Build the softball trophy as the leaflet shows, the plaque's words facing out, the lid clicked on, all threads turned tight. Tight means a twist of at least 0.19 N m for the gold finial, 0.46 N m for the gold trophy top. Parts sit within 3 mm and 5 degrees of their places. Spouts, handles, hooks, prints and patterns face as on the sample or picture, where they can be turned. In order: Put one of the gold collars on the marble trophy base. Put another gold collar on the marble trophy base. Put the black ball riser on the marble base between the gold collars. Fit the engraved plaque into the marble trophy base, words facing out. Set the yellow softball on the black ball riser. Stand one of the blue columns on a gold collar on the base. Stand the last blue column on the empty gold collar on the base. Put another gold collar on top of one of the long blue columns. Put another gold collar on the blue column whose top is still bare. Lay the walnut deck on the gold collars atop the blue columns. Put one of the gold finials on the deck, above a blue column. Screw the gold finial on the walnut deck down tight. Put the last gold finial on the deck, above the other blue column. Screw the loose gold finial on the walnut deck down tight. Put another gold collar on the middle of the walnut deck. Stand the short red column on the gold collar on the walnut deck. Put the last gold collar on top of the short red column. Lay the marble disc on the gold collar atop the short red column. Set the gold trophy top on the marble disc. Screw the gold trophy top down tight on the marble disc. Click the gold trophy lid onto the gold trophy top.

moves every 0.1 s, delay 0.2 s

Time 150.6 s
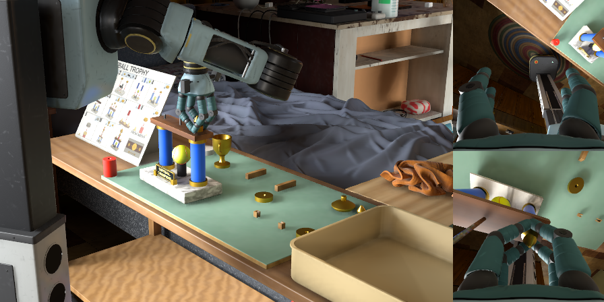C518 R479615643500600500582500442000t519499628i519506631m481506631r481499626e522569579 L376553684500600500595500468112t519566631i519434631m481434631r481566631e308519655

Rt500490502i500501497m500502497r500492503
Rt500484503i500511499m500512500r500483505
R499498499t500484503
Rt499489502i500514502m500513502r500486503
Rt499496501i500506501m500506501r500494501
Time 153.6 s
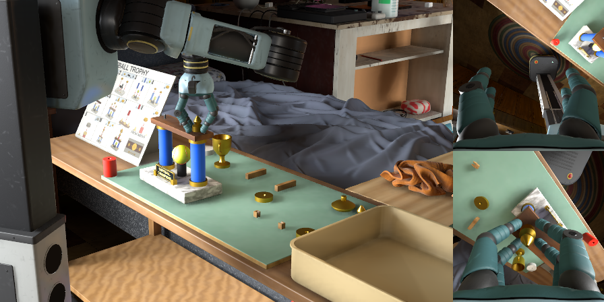C518 R479615642500600500400500497020t518482631i519518631m481518631r481482631e524561581 L376553684500600500595500468112t519566631i519434631m481434631r481566631e308519655

R500499499500426500500
R499500499500426500500
R499500499500426500500
R499500499500426500500
R500499499500426500500
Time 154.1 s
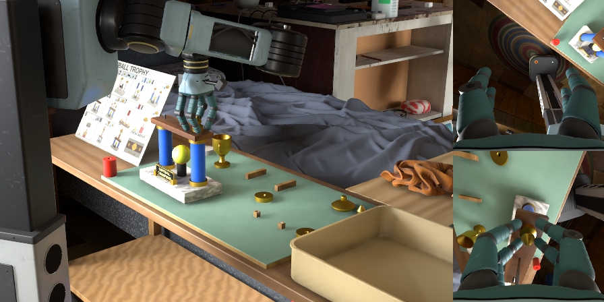C518 R479615642500600499446500416020t518482631i519518631m481518631r481482631e525559581 L376553684500600500595500468112t519566631i519434631m481434631r481566631e308519655

R500499499500426500500
R500499499500438500500
R500500499500458500500
hold
hold
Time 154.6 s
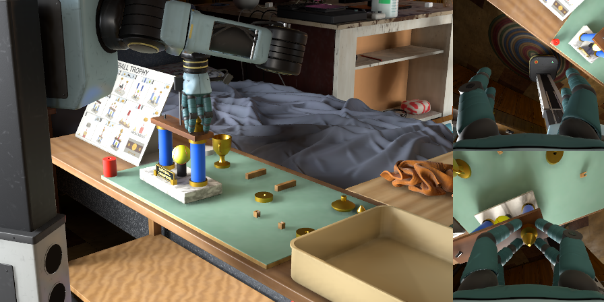C518 R479615642500600499534499406020t518482631i519518631m481518631r481482631e525558581 L376553684500600500595500468112t519566631i519434631m481434631r481566631e308519655

hold
hold
hold
Rt500505500i500495500m500495500r500505500
hold
Rt500505500i500495500m500495500r500505500
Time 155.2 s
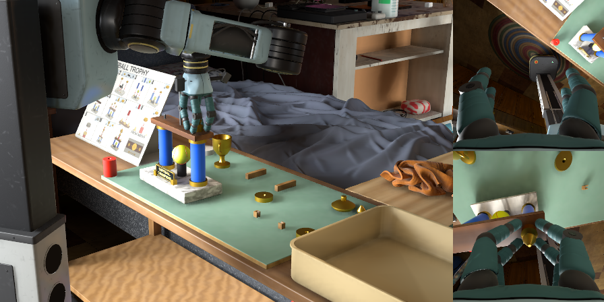C518 R479615642500600499545499411019t518482631i519518631m481518631r481482631e525558581 L376553684500600500595500468112t519566631i519434631m481434631r481566631e308519655

Rt500505500i500495500m500495500r500505500
Rt500505500i500495500m500495500r500505500
Rt500505500i500495500m500495500r500505500
Rt500501500i500495500m500495500r500505500
Ri500500499m500495500r500505500
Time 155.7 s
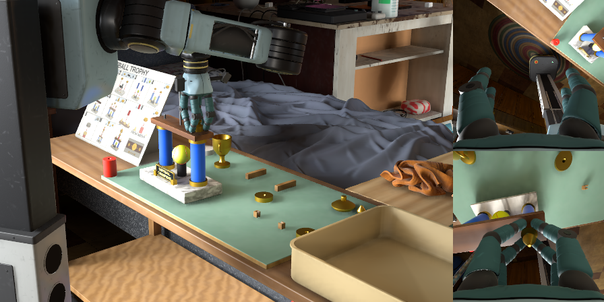C518 R479615642500600499545499411005t518490631i519511631m481510631r481490631e525558581 L376553684500600500595500468112t519566631i519434631m481434631r481566631e308519655

Rt500510495i500486493m500487493r500513493
Rt500517492i500477487m500478487r500521487
R499499499501511500500t500516492m500479487r500521487
R499499499501532500500t500515492i500475485m500475484r500524484
R499499499501552500500t500517489i500471481m500472480r500528480e500500500
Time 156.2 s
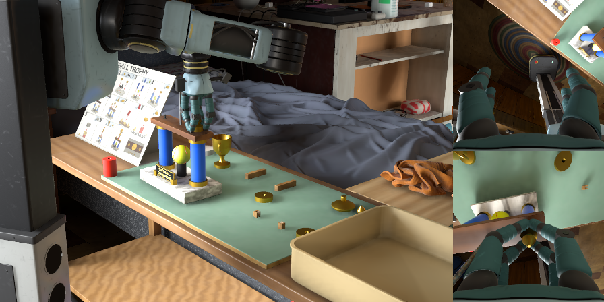C518 R480615642500600499545499411000t519496629i519507630m481505630r481495630e525558581 L376553684500600500595500468112t519566631i519434631m481434631r481566631e308519655

R499499499500565500500t500520488i500469478m500469477r500530478
R498498499500571500500t500520487i500468475m500467474r500531475
R498498499500573500500t500522484i500465470m500464469r500535470
R498498499500574500500t499525482i500462466m500462465r500537466
R498498499500574500500m500461464
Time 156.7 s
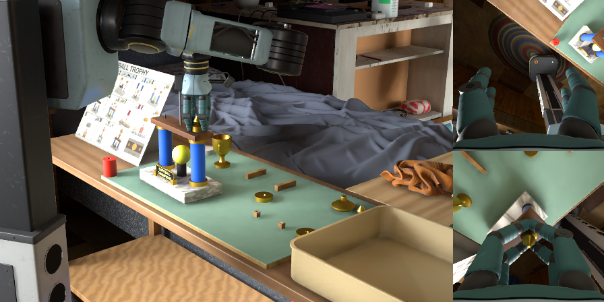C518 R480615642500600500477500403000t519498628i519504629m481504630r481497629e525558581 L376553684500600500595500468112t519566631i519434631m481434631r481566631e308519655

R498498499500574500500t499524483i500462465
R498498499500574500500m500461464
R498498499500574500500e499502501
R498498499500574500500
R498498500500574500500
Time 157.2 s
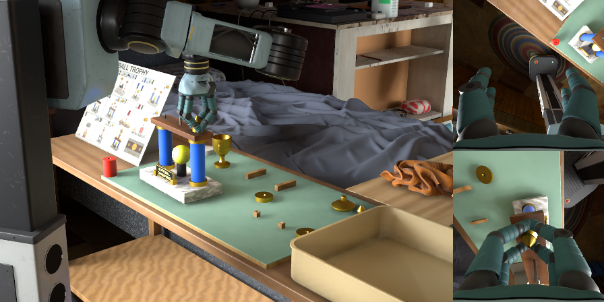C518 R480615642500600500407500463000t519499627i519505630m481504630r481497629e525560581 L376553684500600500595500468112t519566631i519434631m481434631r481566631e308519655

R498498500500574500500
R498498500500574500500
R498498500500574500500
R498498500500574500500i500460463m500460463
R498498500500574500500e499503501
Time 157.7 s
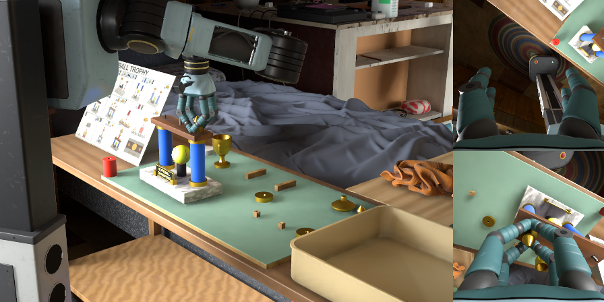C518 R480615642500600500417500555000t519499627i519506630m481505630r481497629e524561580 L376553684500600500595500468112t519566631i519434631m481434631r481566631e308519655

R498498500500574500500
R498498500500574500500
R498498500500574500500
R499498500500574499500
R499498500500574499500
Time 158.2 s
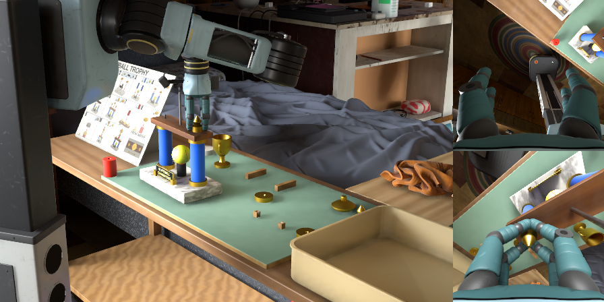C518 R480615642500600500498500600000t519499627i519507631m481505630r481497629e524563580 L376553684500600500595500468112t519566631i519434631m481434631r481566631e308519655

R499498501500574499500
R499498501501575500500
R499498501501575500500e498504500
R499498500501574500500
R499498500500574500500r500535468
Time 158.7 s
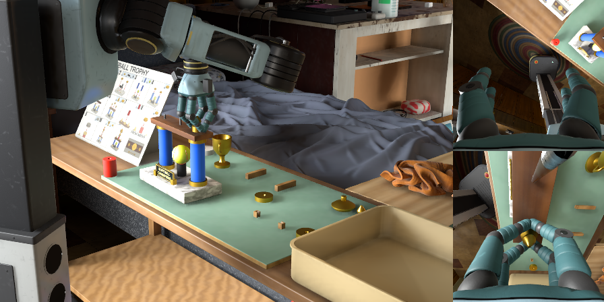C518 R479615642500600500581500558000t519499627i519507631m481505631r481499628e523566580 L376553684500600500595500468112t519566631i519434631m481434631r481566631e308519655

R499498500500574499500
R499498500500574499500m500459462
R499498500500563499500
R500498499500542500500
Rm500458461
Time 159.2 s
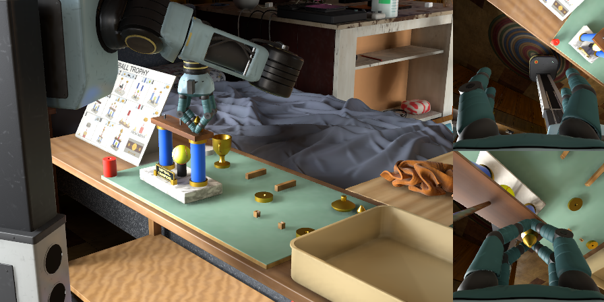C518 R479615642500600500594500466000t519499627i519507631m481506631r481499628e522568580 L376553684500600500595500468112t519566631i519434631m481434631r481566631e308519655

Rt499520487i500463470m500462469r500530475
Rt499516490i500468476m500467475r500526481
hold
Rm500468476
Rt499513493i500472480m500471479r500522485
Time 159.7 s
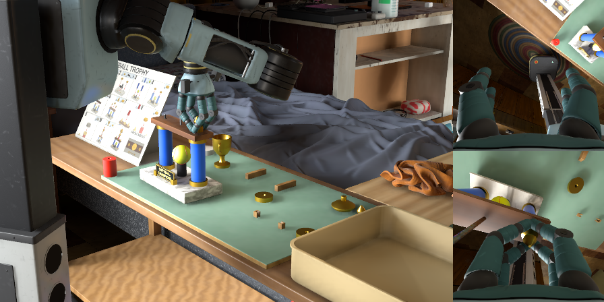C518 R479615642500600500582500442000t519500627i519506631m481506631r481500627e522569579 L376553684500600500595500468112t519566631i519434631m481434631r481566631e308519655

Rt499501499i500486491m500485490r500508495
Rt499488503i500504499m500503498r500490502
Rt499483504i500511501m500510500r500483504
Rt499483504i500515502m500513502r500483504
Rt500489502i500514502m500512502r500485503
Rt500497500i500505500m500505500r500494500
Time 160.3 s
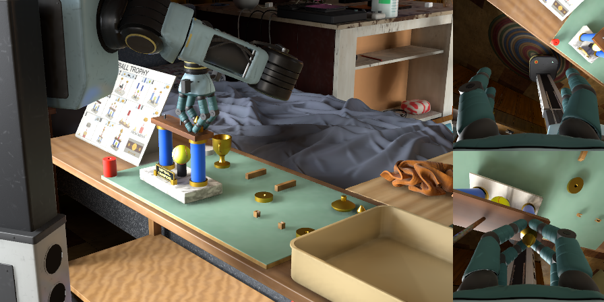C518 R480615642500600500582500442008t518487630i519511630m481511630r481490630e522569579 L376553684500600500595500468112t519566631i519434631m481434631r481566631e308519655

Rr500499500
R500500499500489500500t500502500i500498500
R500500499500468500500
R499500499500448500500
R499500499500435500500e503491503
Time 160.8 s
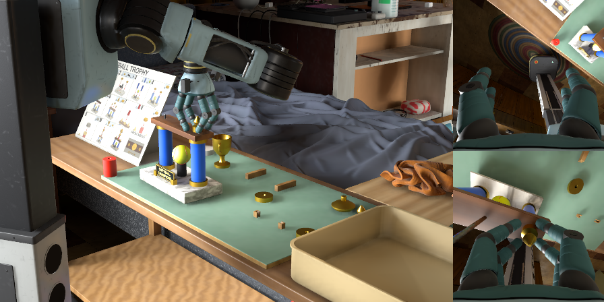C518 R479615642500600500584500446021t518482631i519519631m481518631r481482631e522569579 L376553684500600500595500468112t519566631i519434631m481434631r481566631e308519655

R500499499501430500500
R500499499501427500500
R500499499500426500500
R499499499500426500500
R500499499500426500500
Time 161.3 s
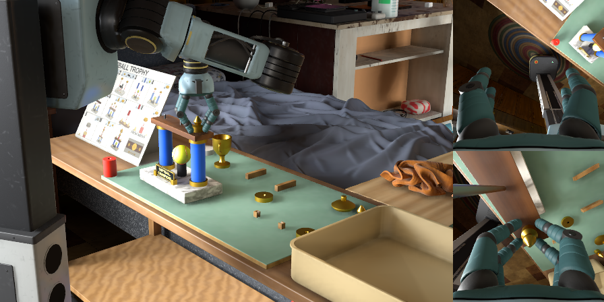C518 R479615642500600500596500527019t518483631i519518631m481518631r481482631e523566580 L376553684500600500595500468112t519566631i519434631m481434631r481566631e308519655

R500500499500426500500
R500500499500426500500
R500500499500426500500
R500499499500426500500
R500499499500426500500e502492502
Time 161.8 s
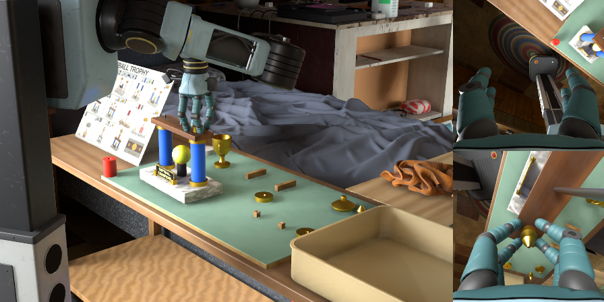C518 R479615642500600500533500595019t518483631i519518631m481518631r481482631e523565580 L376553684500600500595500468112t519566631i519434631m481434631r481566631e308519655

R500499499500426500500
R499499499500426500500
R499500499500426500500
R500500499500426500500
R500500499500426500500
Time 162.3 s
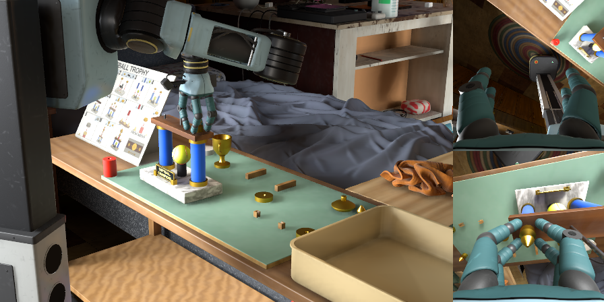C518 R479614642500600500441500581019t518483631i519518631m481518631r481482631e524562580 L376553684500600500595500468112t519566631i519434631m481434631r481566631e308519655

R500499499500426500500
R500499499500426500500
R500499499500426500500
R500500499500426499500
R500500499500426499500e501494503
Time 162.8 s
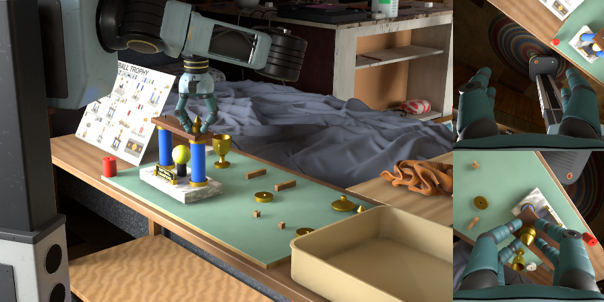C518 R479615642499600500400499497019t518483631i519518631m481518631r481482631e524561580 L376553684500600500595500468112t519566631i519434631m481434631r481566631e308519655

R499500499500426500500
R499499499500426500500
R500499499500426500500
R500499499500426500500
R500499499500426500500
